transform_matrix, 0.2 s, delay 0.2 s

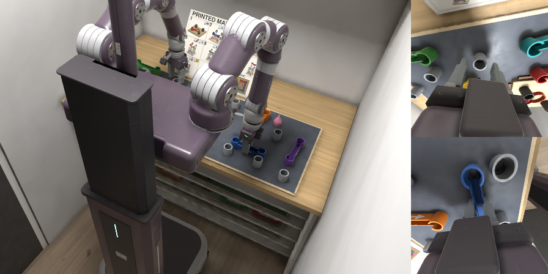R 317 -246 32, -1 0 -100, -100 2 1, 20. L 526 190 66, 0 0 -100, -34 -94 0, 56. Base. Camera -679 -491 1111, 64 27 -72, 45 -89 6
right matrix: -0.021 -1.000 -0.010 0.317 -1.000 0.021 0.001 -0.246 -0.001 0.010 -1.000 0.032; gripper: 0.020
left matrix: 0.942 -0.335 -0.005 0.526 -0.335 -0.942 -0.002 0.190 -0.004 0.003 -1.000 0.066; gripper: 0.056
base: 0.000 0.000 0.000

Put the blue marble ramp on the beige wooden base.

right matrix: -0.021 -1.000 -0.011 0.317 -1.000 0.021 0.001 -0.246 -0.001 0.011 -1.000 0.053; gripper: 0.000
base: 0.000 0.000 0.001
